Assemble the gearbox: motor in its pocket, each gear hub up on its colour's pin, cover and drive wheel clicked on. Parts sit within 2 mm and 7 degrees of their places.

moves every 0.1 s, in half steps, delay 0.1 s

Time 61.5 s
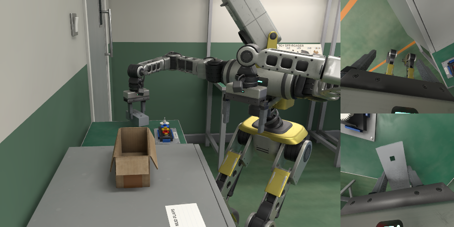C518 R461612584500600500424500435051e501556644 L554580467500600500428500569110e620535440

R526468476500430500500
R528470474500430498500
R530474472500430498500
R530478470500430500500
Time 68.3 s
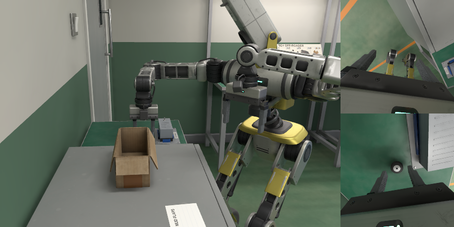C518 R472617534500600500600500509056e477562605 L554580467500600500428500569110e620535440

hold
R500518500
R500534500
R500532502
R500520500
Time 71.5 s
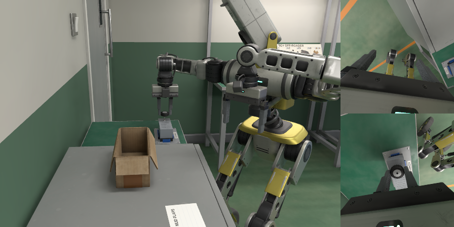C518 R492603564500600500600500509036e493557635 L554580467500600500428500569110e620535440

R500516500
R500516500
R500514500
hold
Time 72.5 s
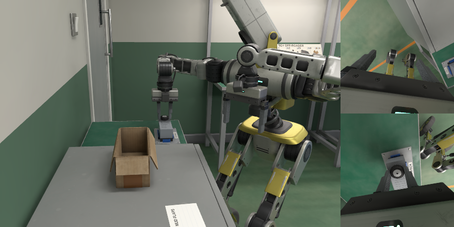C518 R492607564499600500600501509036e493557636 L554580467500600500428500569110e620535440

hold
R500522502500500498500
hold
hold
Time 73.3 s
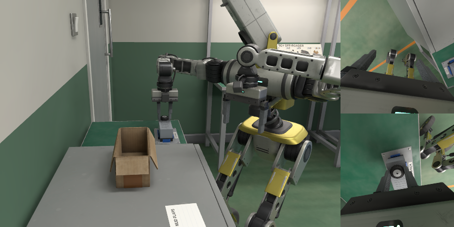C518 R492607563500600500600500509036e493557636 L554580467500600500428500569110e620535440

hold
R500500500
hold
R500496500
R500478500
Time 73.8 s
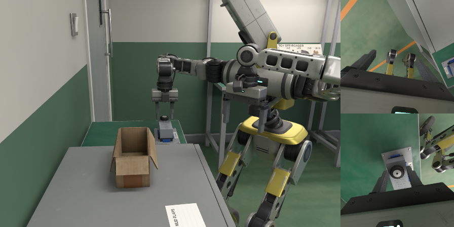C518 R492607564500600500600500509050e493557636 L554580467500600500428500569110e620535440

R500452498500500500530
R500426494
R500410488
R502412478
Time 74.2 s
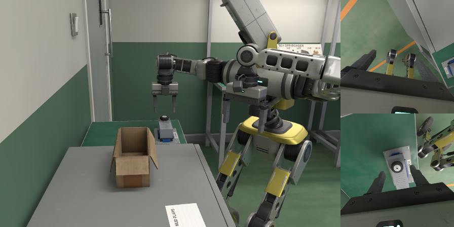C518 R492598563500600500600500509080e492557634 L554580467500600500428500569110e620535440

R504424472e467484450
R504446476e475480458
R502468482e484488474
R500488490
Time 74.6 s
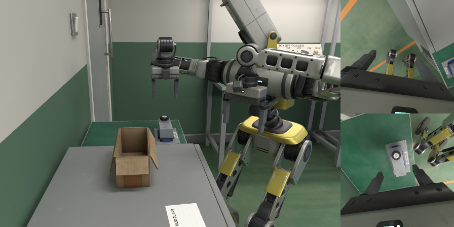C518 R493580558500600500600500509080e485553623 L554580467500600500428500569110e620535440

hold
R500500500
hold
hold
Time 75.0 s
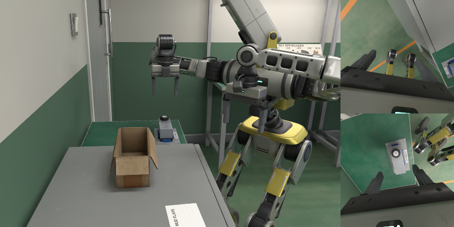C518 R493579557500600500600500509080e484553623 L554580467500600500428500569110e620535440

hold
hold
hold
hold
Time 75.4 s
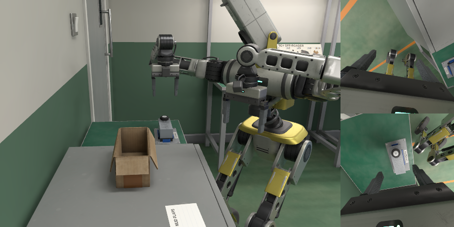C518 R493579557500600500600500509080e484553623 L554580467500600500428500569110e620535440

hold
hold
hold
hold
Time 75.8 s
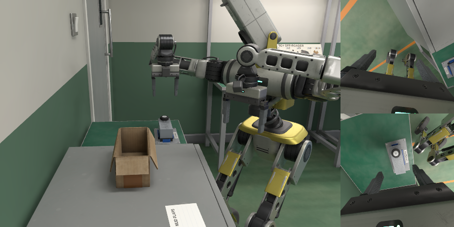C518 R493579557500600500600500509080e484553623 L554580467500600500428500569110e620535440

done
